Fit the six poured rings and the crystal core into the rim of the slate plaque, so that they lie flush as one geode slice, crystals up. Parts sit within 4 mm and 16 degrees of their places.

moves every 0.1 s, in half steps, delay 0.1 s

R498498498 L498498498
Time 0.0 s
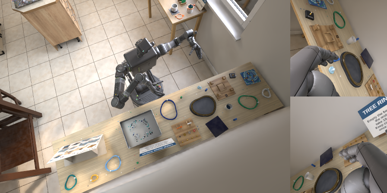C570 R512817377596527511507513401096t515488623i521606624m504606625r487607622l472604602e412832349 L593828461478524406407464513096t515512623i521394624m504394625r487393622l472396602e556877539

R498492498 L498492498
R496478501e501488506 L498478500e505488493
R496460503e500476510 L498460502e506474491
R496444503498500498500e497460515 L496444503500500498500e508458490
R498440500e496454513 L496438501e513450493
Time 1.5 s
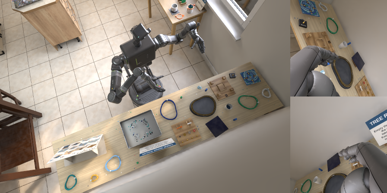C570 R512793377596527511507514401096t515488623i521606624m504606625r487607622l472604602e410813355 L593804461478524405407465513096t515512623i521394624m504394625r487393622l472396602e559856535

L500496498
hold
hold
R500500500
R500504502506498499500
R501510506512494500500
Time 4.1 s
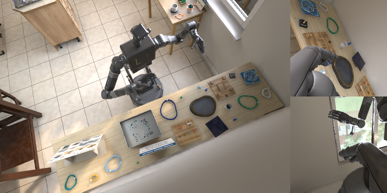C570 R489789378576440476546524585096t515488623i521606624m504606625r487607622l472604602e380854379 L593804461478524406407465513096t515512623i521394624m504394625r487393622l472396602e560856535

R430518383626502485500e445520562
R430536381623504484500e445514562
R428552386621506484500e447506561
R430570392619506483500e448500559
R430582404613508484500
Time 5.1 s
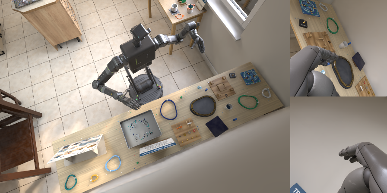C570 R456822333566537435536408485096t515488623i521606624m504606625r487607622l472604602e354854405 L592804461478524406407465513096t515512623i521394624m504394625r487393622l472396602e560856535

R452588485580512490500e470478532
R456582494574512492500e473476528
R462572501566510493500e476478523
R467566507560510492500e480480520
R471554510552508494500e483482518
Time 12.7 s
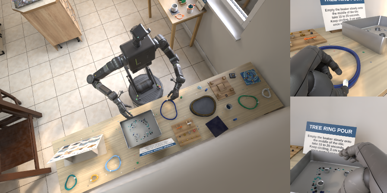C570 R439854335567572481518460410096t515488623i521606624m504606625r487607622l472604602e343844415 L530887376439574472487526596013t515473624i515433626m506457575r490459566l479461559e550879488

L488524492498500500500
L491520498
L492516500
L496510499
hold
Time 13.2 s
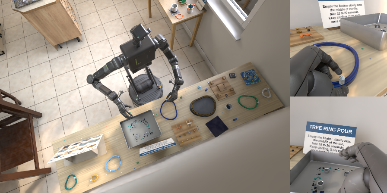C570 R439854335567572481518460410096t515488623i521606624m504606625r487607622l472604602e343844415 L527892375439574472487526596013t515473624i515433626m506457575r490459566l479461559e547880487

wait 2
Lt500497500i500503500
Lt500495500i500506500
hold
Lt500496500i500506500
Lt500496500i500506500
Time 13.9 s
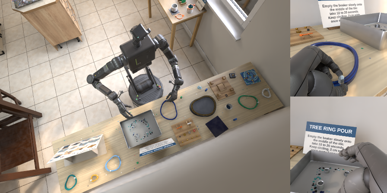C570 R439854335567572481518460410096t515488623i521606624m504606625r487607622l472604602e343844415 L527893375439574472487526596006t515469624i515439626m506457575r490459566l479461559e546880487

Lt500496500i501506500
Lt500496500
Lt500497499i501505498
Lt501492497i502510496m500500497r500500498l500500498
Lt501487495i502515494r500500497
Lt501486495m500500497l501500497
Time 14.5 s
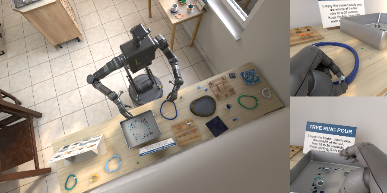C570 R439854335567572481518460410096t515488623i521606624m504606625r487607622l472604602e343844415 L527893375439574472487526596001t516466624i516443626m506457573r490459565l478461558e546880487

Li502514495m500500497r500500497
L502496502m500500497r500500497l501499498
L502490500m500500497l501499498
L502482500m500500497r500500497l500500498
L502464500m500500497l500500498
L502444502
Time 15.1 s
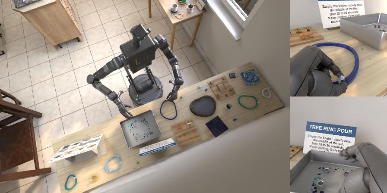C570 R439854335567572481518460410096t515488623i521606624m504606625r487607622l472604602e343844415 L527891375439574472487526596000t516465624i516443626m506456568r490460561l479460555e547880486

L504414499m500500497r500499497l500499498e516488478
L506392499500498500500
L519396494500486500500
L535418489500474502500t499488496i503516494m500499498r500499499l500499499
L546452483500464502500
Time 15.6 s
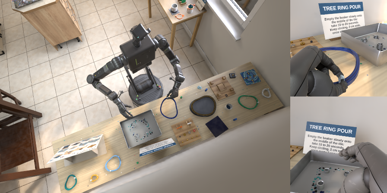C570 R439854335567572481518460410096t515488623i521606624m504606625r487607622l472604602e344844415 L528872374440574470485526595000t516465624i516443626m506456565r490459557l478459552e551877482

L551476480498458502500
L551494482500456500500r499499499
L551498482500456500500
L551498480500458500500
L553498479500456500500
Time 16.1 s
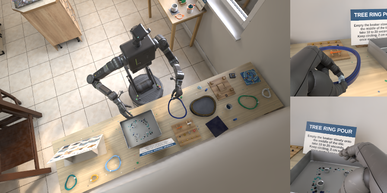C570 R439854335567572481518460410096t515488623i521606624m504606625r487607622l472604602e344844415 L539866369452574453455525585001t516465624i516443626m506455563r490458556l478458551e547879479

L553496479500456500500
L551496480500456500500e468508474
L551496478500456500500e482502473
L551498478500456500500e495496474
L551498478500458500500e507492474
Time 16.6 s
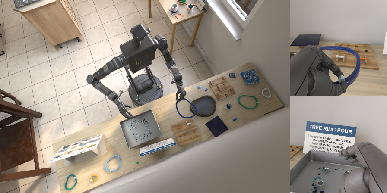C570 R439854335567572481518460410096t515488623i521606624m504606625r487607622l472604602e344844415 L552865364471574439427524564001t516465624i516443626m506455563r489458556l478458551e540881474

L551496478500456500500e513488473
L551496478500456500500e511486465
L549496478500456500500e513482463
L549498478500458500500e519476462
L551496478500458500500e529470460
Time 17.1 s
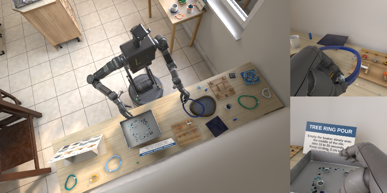C570 R439854335567572481518460410096t515488623i521606624m504606625r487607622l472604602e343844415 L565865358494574433409524535001t516465624i516443626m506455563r489458556l478458551e542878466

L553496477500456500500e523468453
L551496478500456500500e518466447
L548496476500456500500e520460445
L550496476500458500500e526450444
L550496476500458502500e525444442
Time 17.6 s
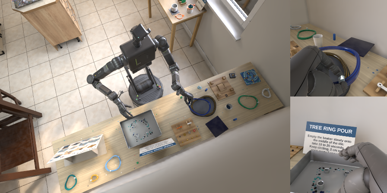C570 R439854335567572481518460410096t515488623i521606624m504606625r487607622l472604602e344844415 L578864352519574435403523497001t516465624i516443626m506455563r489458556l478458551e549868452

L553498477500458502500t498489497m500500499e513446440
L547518479502460500500e493462442
L539538482502466500500e479476453
L522546489502478500500
L510534498
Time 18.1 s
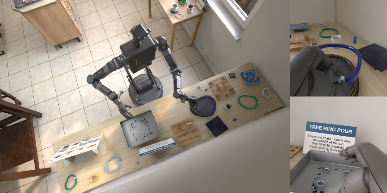C570 R439854335567572481518460410096t515488623i521606624m504606625r487607622l472604602e344844415 L589868347537575445408523469001t515465624i516443626m507455563r489458556l478458551e549860442

L503520504
hold
hold
hold
Lt500488496
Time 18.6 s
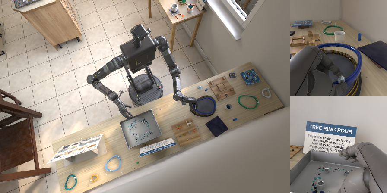C570 R439854335567572481518460410096t515488623i521606624m504606625r487607622l472604602e344844415 L590872347539575446409523465001t515465624i516443626m507455562r489458556l478458551e547860441

hold
hold
hold
hold
L502502502501494504500
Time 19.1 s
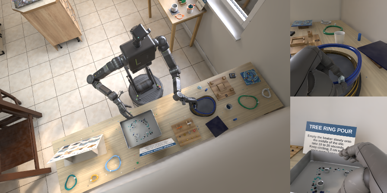C570 R439854335567572481518460410096t515488623i521606624m504606625r487607622l472604602e344844415 L590873347539575446409523466001t515465624i516443626m507455562r489458556l478458551e547860441

L502506502502490508500
L504510501500486510500
L504512501500486510500
L502516502502490508500
L500518502
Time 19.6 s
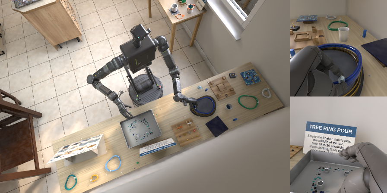C570 R439854335567572481518460410096t515488623i521606624m504606625r487607622l472604602e344844415 L591875347539577449411518459001t515465624i516443626m507455562r489458556l478458551e545858438

L503522504
L505522503
L507522505
L507520505
L511520506
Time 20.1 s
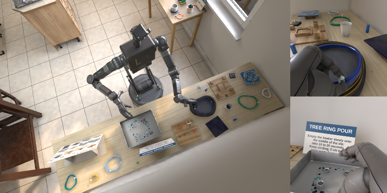C570 R439854335567572481518460410096t515488623i521606624m504606625r487607622l472604602e344844415 L591880347538578451411516457001t515465624i516443626m507455562r489458556l478458551e544859438

L511518506498500500500
L511520506496500501500
L505522505494500501500
L503522505493500504500
L503522504491500504500t502487496
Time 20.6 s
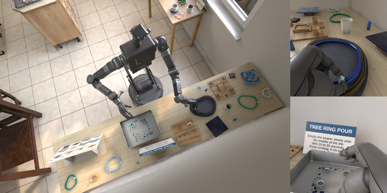C570 R439854335567572481518460410096t515488623i521606624m504606625r487607622l472604602e344844415 L593885348538577449411515457001t515465624i517444626m507455562r489458556l478458551e544860439

L502514502493500504500
L500506502
hold
hold
Lt501494498i501507497
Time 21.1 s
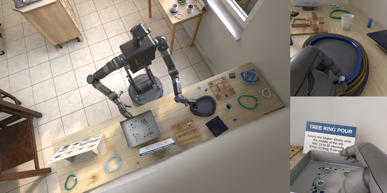C570 R439854335567572481518460410096t515488623i521606624m504606625r487607622l472604602e344844415 L593888348536576446411511456001t515465624i517444626m507455562r489458556l478458551e544862441

Lt499500500i500501500
Lt500501500i500499500
Lt500502500i500499500
Lt500503500i500499499
Lt500504500i500498499
Lt499510500i499491499m500501504r500501502l501502502
Lt499512501i499490500r500502506l500501503
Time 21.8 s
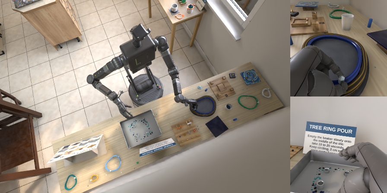C570 R439854335567572481518460410096t515488623i521606624m504606625r487607622l472604602e344844415 L593888348536576446411511456003t516466623i517441625m507455562r489458556l478458551e544862441

Lt498512501i499493500m500501508l501502506
Lt497511501i499498500
Lt497509501i499501500m500500506r500500502l500500503
L502500500m500500502r500500502l500500502
Lt496507501m500500502l500500502
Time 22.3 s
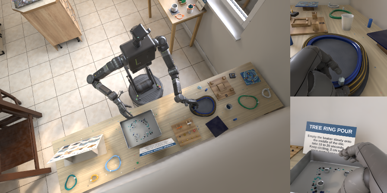C570 R439854335567572481518460410096t515488623i521606624m504606625r487607622l472604602e344844415 L593888348536576446411511456016t517475624i515432625m507457571r490460562l479461557e544862441

Lm500500502r500500502
L498490502t496505501r500500502
L495470507
L500440518t497501500e519500513
L507412533498502498500t501494500e531500522
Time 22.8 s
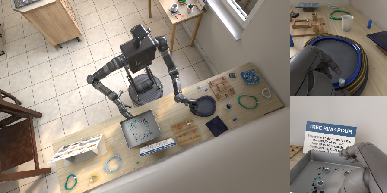C570 R439854335567572481518460410096t515488623i521606624m504606625r487607622l472604602e344844415 L593883349536576446411511456022t513481625i515433625m507457574r490460566l478461559e545862442

L521402553496502499500t502492499e542504539
L537410572491502498500t502493500e547510554
L552424586491502496500e552512567
L559432590491502494500e551512573
L558434588491502494500e549506574
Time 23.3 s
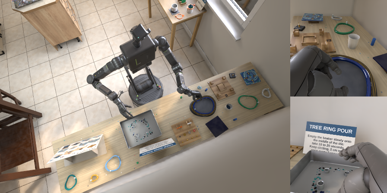C570 R439854335567572481518460410096t515488623i521606624m504606625r487607622l472604602e344844415 L600864363537572441410511457014t514473625i515433625m507457574r490460566l478461559e554864451

L559436590489502494500e548502576
L561434590489502494500
L561438590491502494500
L561436590491502494500
L558436588491502494500e540484578
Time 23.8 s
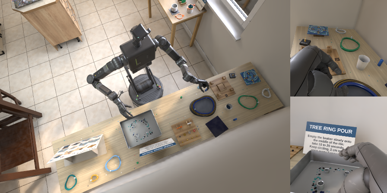C570 R439854335567572481518460410096t515488623i521606624m504606625r487607622l472604602e343844415 L614849384539565435410512458013t514473625i515433625m507457574r490460566l478461559e565864469

L561434590489502494500
L561436590489502494500
L561438590489502494500
L558438588491502494500e526474578
L553442581491502494500
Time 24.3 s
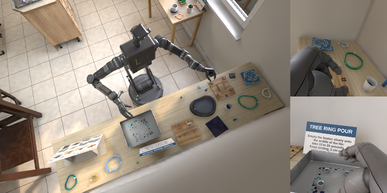C570 R440854335567572481518460410096t515488623i521606624m504606625r487607622l472604602e343844415 L627833405541557429410513459013t514473625i515433625m507457574r490460566l478461559e573860487

L543452565493502495500
L529470541495500497500
L514484518
hold
hold
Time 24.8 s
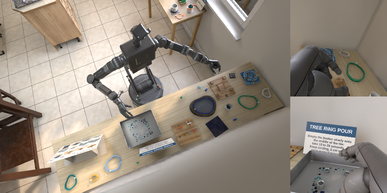C570 R440854335567572481518460410096t515488623i521606624m504606625r487607622l472604602e343844415 L635825417542553426410514459013t514473625i515433625m507457574r490460566l478461559e576856499

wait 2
L502500500
B501502498
B503509493
B506519485
B509529476
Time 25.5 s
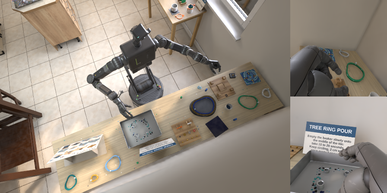C570 R439854335567572481518460410096t515488623i521606624m504606625r487607622l472604602e344844416 L635824416542552426410514459013t514473625i515433625m507457574r490460566l478461559e577856498

B513538468
B516547462
B518554456
B520559451
B522563447
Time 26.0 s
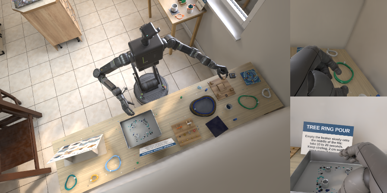C570 R445854342564572473507460409096t515488623i521606624m504606625r487607622l472604602e360844433 L649825399533553421406514470013t514473625i515433625m507457574r490460566l478461559e601856488

B524567445
B524567444
B524566445
B523564446
B521560450
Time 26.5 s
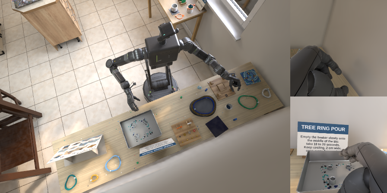C570 R457854352557572461489459409096t515488623i521606624m504606625r487607622l472604602e391844458 L668825368517553417402514489013t514473625i515433625m507457574r490460566l478461559e637856464

B519556453
B517549460
B514541466
B511531474
B507522481
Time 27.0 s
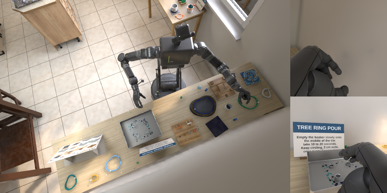C570 R468853357550572453475459412096t515488623i521606624m504606625r487607622l472604602e418844472 L679825340503553415401513504013t514473625i515433625m507457574r490460566l478461559e663856440

B504513490
hold
hold
hold
hold
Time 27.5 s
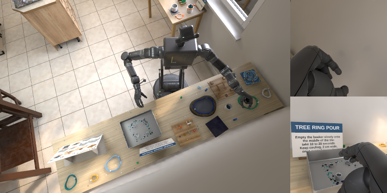C570 R469854358549572451472460413096t515488623i521606624m504606625r487607622l472604602e425844475 L680825334501553415401514508013t514473625i515433625m507457574r490460566l478461559e668856434

hold
hold
hold
hold
hold
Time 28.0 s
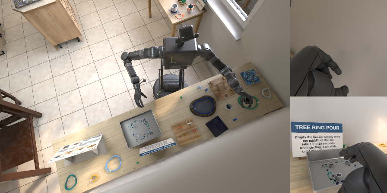C570 R470854358549572451472460413096t515488623i521606624m504606625r487607622l472604602e425844475 L680825334501553415401514508013t514473625i515433625m507457574r490460566l478461559e668856435

L516510507502500502500
L538524517505502505500
L565544530510502510500
L583556539513502512500
L592564545513502514500
L594564545513502514500e512500561
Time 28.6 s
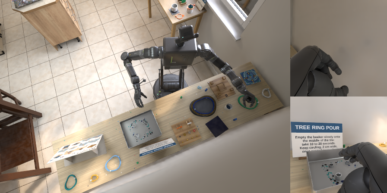C570 R470854358549572451472460413096t515488623i521606624m504606625r487607622l472604602e425844475 L690832339497557418401508510013t514473625i515433625m507457574r490460566l478461559e670857442

L594564545515502513500
L594562545515502513500
L592564543515502513500
L592564543513502514500
L592564543513502514500
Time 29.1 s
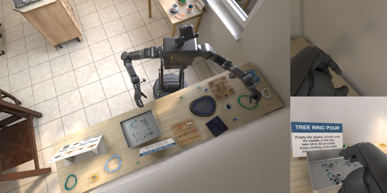C570 R470854358549572451472459413096t515488623i521606624m504606625r487607622l472604602e425844475 L712848350488565425401495512013t514473625i515433625m507457574r490460566l478461559e672857454

L594564545515502513500
L592562543515502513500
L592564543514502511500
L590568541514502511500
L585568540513502512500
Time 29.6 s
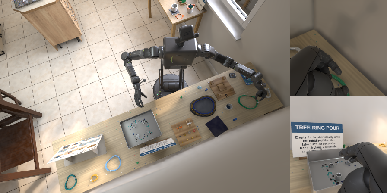C570 R470854358549572451472459413096t515488623i521606624m504606625r487607622l472604602e425844475 L734864362478571433402482513013t514473625i515433625m507457574r490460566l478461559e675852457

L569572531510502510500
L549572523507502507500
L525560511505500503500
L509540502
L500520498
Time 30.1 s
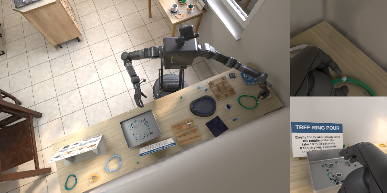C570 R470854358549572451472459413096t515488623i521606624m504606625r487607622l472604602e425844475 L749880369471573439404474514013t514473625i515433625m507457574r490460566l478461559e678847452

hold
hold
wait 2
L498498498
L500506492502500500500
L503522483
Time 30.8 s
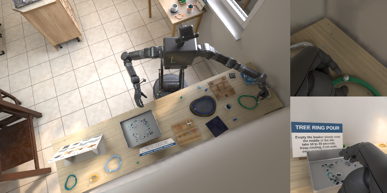C570 R470854358549572451472459413096t515488623i521606624m504606625r487607622l472604602e425844475 L749883369472574439404474513013t514473625i515433625m507457574r490460566l478461559e678848451

L505532475
L503534475
L500528480
L497524484
L496516489
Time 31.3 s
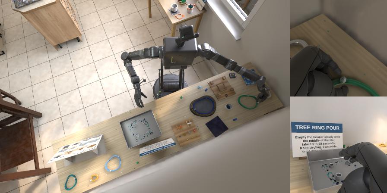C570 R470854358549572451472459413096t515488623i521606624m504606625r487607622l472604602e425844475 L750890365471574439404474513013t514473625i515433625m507457574r490460566l478461559e677847445

L496508493
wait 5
L498498498
hold
hold
L498498498t500494500i500504500
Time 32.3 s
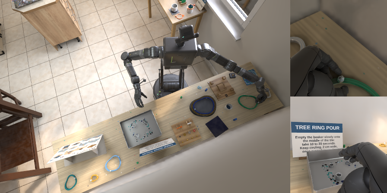C570 R470854358549572451472459413096t515488623i521606624m504606625r487607622l472604602e425844475 L750892363472574439404474513013t514473625i515433625m507457574r490460566l478461559e676848443

hold
Li500505500
Lt501494500i501505500
Lt500495500i500505500
Lt500495500i500505500
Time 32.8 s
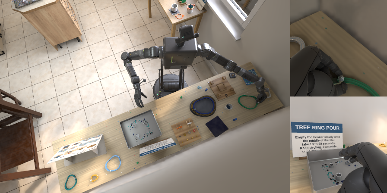C570 R470854358549572451472459413096t515488623i521606624m504606625r487607622l472604602e425844475 L750892363472574439404474513003t515466625i515438625m507457574r490460566l478461559e676848443

Lt500498499i500501499
Lt501493498i501506498
Lt501488496i502511496m500500497r500500497l501500498
Lt502485494i503514495
Lm500500497l501499497
L498496498t502486495i502514495m500500497r500500497
L498492498m500500497l501500498
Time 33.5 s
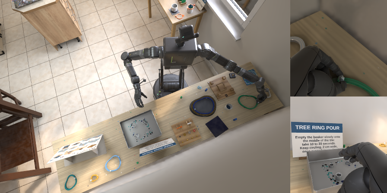C570 R470854358549572451472459413096t515488623i521606624m504606625r487607622l472604602e425844475 L750892363472574439404474513000t515463624i517441625m507457571r490460563l479460557e676848443

L498486498m500500497r500500497l500500498
L500472498m500500497r500499497l500500498
L500456500
L498430500i502513496m500500497r500499497l500499498e516480521
L494404499
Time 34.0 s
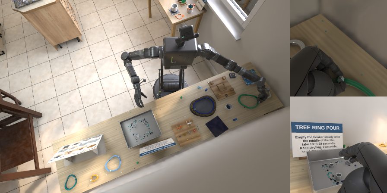C570 R470854358549572451472459413096t515488623i521606624m504606625r487607622l472604602e425844475 L750887363472574439404474513000t513463624i516441625m507456567r490459559l478460554e678846445

L477388498500494498500t505485495m500500497r500499498l500499498
L453392497497486496500
L424408495497476495500
L403426493495470493500t506485495m500499499r500499499l500500499
L393438493494466491500
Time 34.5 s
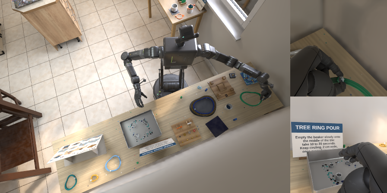C570 R470854358549572451472459413096t515488623i521606624m504606625r487607622l472604602e425844475 L743865363479574436403477505000t513464624i516442625m507456563r490458557l478459552e679846453

L388442492492464491500
L386440490492464489500
L386442490492464491500
L398448492494468491500
L419458492495474495500e500498467
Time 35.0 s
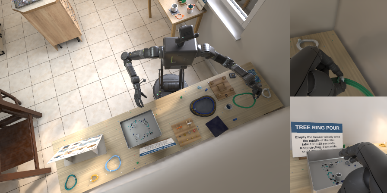C570 R470854358549572451472459413096t515488623i521606624m504606625r487607622l472604602e425844475 L718851361505571430404485478000t514464624i516442625m507455563r490457556l478459551e674854456

L447472492497484496500
L475486495
L491494498500498500500
L500500498
hold
